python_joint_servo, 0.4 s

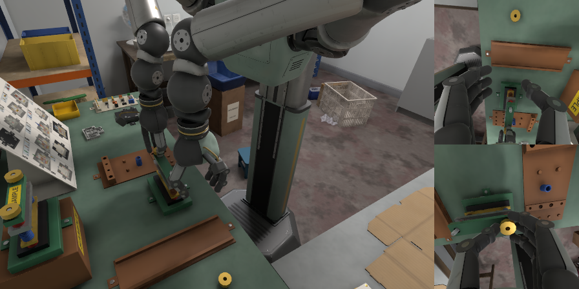R joints 123 0 -132 106 -45 23 -63, 469 -14 142, -1 -5 -100, -27 -96 5, 23, tips 0 -19 145, 23 11 145, 0 22 148, -23 12 145. L joints 122 36 -128 110 -66 19 -33, 498 221 182, -4 1 -100, 98 -21 -4, 52, tips 0 36 145, 23 -34 146, 0 -34 147, -23 -34 146. Torso joints 741. Base. Camera 750 564 600, -54 -61 -58, -75 66 0
right.servo_j([2.153, 0.005, -2.308, 1.846, -0.781, 0.399, -1.099])
right.gripper.move(0.023)
right.move_thumb(0.000, -0.019, 0.145)
right.move_index(0.023, 0.011, 0.145)
right.move_middle(0.000, 0.022, 0.148)
right.move_ring(-0.023, 0.012, 0.145)
left.servo_j([2.125, 0.633, -2.228, 1.927, -1.160, 0.334, -0.576])
left.gripper.move(0.052)
left.move_thumb(0.000, 0.036, 0.145)
left.move_index(0.023, -0.034, 0.146)
left.move_middle(0.000, -0.034, 0.147)
left.move_ring(-0.023, -0.034, 0.146)
torso.move(0.741)
base.move(0.000, 0.000, 0.000)

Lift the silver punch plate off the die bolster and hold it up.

right.servo_j([2.207, -0.027, -2.363, 1.891, -0.688, 0.363, -2.008])
right.gripper.move(0.008)
right.move_thumb(0.000, -0.013, 0.143)
right.move_index(0.023, 0.013, 0.145)
right.move_middle(0.000, 0.009, 0.144)
right.move_ring(-0.023, 0.014, 0.145)
left.servo_j([2.124, 0.632, -2.229, 1.926, -1.159, 0.332, -0.576])
left.gripper.move(0.053)
left.move_index(0.023, -0.035, 0.146)
torso.move(0.742)
